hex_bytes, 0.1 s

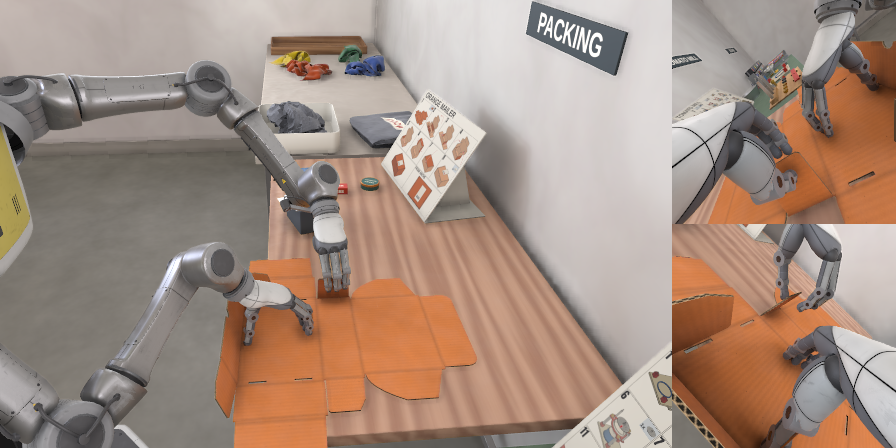R -118 740 823, 3 100 0, 94 -3 34, 104, tips 9 -10 133, 25 112 135, 7 113 135, -11 113 131. L -7 690 924, 11 96 -25, -19 26 95, 24, tips 16 -35 132, 24 -73 134, 7 -78 134, -11 -80 131. Base. Camera 756, 0 51 86, 100 -1 0

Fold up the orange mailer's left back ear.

8008008008008008001E38008008008008008007FF80480C80080080080D7A883F7BE83281BAA58027F380080080080080080C7FD800800800800800800
